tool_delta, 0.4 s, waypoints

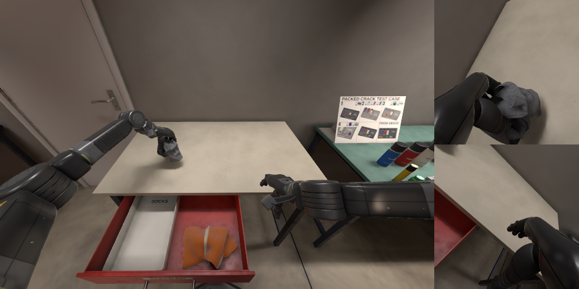R 184 464 275, -1 100 6, -15 -6 99, 96, tips 15 -13 123, 21 106 124, 4 107 125, -12 107 121, -28 105 102. L -236 465 546, 0 100 0, -69 0 -72, 16, tips 15 -30 124, 21 -61 125, 4 -61 125, -13 -56 122, -28 -58 110. Base. Camera 712, 0 63 78, 100 0 0

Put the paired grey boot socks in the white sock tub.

R500500500t500501500i500500500m500501500r500500500l500500500 L584627510500500481498t500499500i500501500m500500500r500500500l500500500 B500500500
